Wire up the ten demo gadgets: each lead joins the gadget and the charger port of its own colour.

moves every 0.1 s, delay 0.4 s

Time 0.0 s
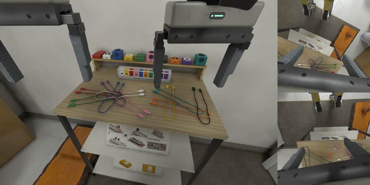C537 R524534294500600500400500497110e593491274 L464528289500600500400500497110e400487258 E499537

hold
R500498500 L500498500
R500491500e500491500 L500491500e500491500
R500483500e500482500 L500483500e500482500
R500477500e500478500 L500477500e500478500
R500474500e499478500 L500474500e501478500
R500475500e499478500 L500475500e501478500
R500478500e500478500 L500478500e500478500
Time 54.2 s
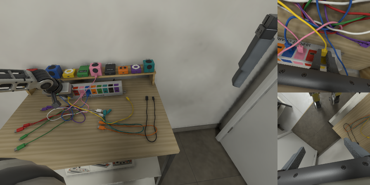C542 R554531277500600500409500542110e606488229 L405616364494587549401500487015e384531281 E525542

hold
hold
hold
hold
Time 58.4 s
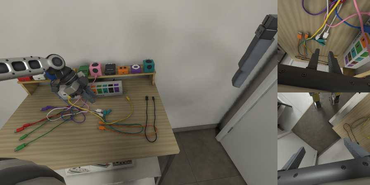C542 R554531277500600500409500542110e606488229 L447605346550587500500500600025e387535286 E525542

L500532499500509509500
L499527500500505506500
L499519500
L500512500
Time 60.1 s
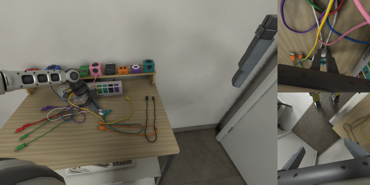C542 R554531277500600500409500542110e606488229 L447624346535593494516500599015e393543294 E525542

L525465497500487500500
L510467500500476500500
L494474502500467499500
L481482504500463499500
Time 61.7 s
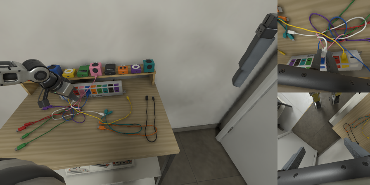C542 R554531277500600500409500542110e606488229 L417606348507593535402500519015e380526270 E525542

L493514515500499500500
L498507508
hold
hold
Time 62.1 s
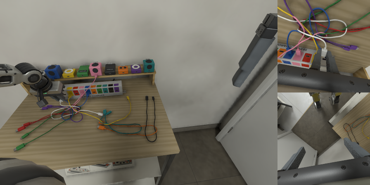C542 R554531277500600500409500542110e606488229 L400613355496593535401500488015e382529275 E525542

hold
hold
hold
hold
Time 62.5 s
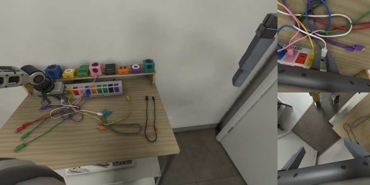C542 R554531277500600500409500542110e606488229 L399616358496593535401500487015e382530278 E525542

L498499504
L497499508
L498499509
L499500508
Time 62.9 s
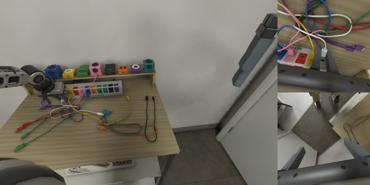C542 R554531277500600500409500542110e606488229 L399616358496593535401500487015e382530277 E525542

L499500507
L499500508
L499500510
L498500513
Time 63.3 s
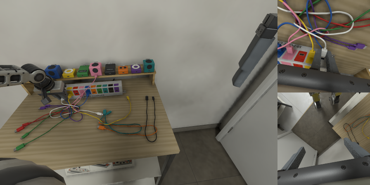C542 R554531277500600500409500542110e606488229 L398615361496593535401500487015e383531279 E525542

L498500514
L498500515
hold
hold
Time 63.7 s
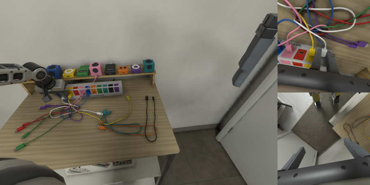C542 R554531277500600500409500542110e606488229 L397615363496594534401500487015e384533282 E525542

hold
hold
L500500506
L500500501
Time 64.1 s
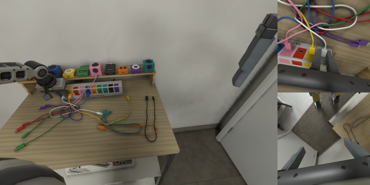C542 R554531277500600500409500542110e606488229 L397615364496594532401500487015e385533283 E525542

L501500499
L501499499
L501499499
hold
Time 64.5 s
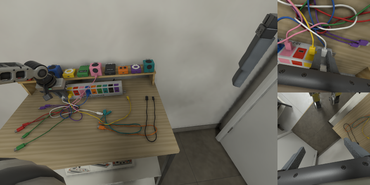C542 R554531277500600500409500542110e606488229 L397615364495594533401500487015e384533282 E525542

hold
L501499500500500500510
hold
L500498500
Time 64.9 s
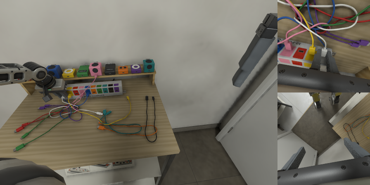C542 R554531277500600500409500542110e606488229 L397615363495593535401500487015e384532281 E525542

L499496498
L500489494
L501480489
L502468484499499500500
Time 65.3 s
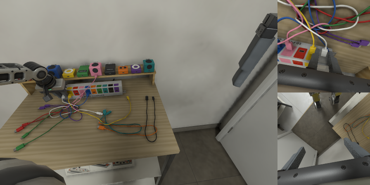C542 R554531277500600500409500542110e606488229 L397615363495593535401500487025e384532281 E525542

L504460478498497500500
L513464474497495499500
L523475471496494499500e495496484
L534492473495494499500
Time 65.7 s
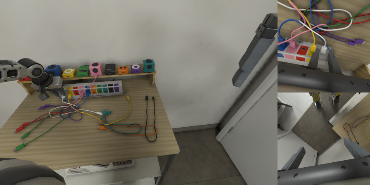C542 R554531277500600500409500542110e606488229 L398607359495594535401500487025e382529275 E525542

L541506475495494499500
L544514476496494499500
L543515478497495499500
L536520481497496499500
